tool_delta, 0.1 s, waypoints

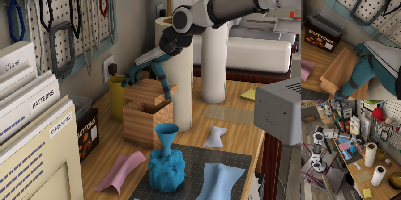R -14 493 1163, 0 100 0, -87 0 49, 96, tips 22 -15 121, 24 124 115, 4 104 126, -12 102 123. Camera 654, -1 41 91, 100 2 0

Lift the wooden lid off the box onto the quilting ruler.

R516478489500499507500t496507502m501488501r501492501
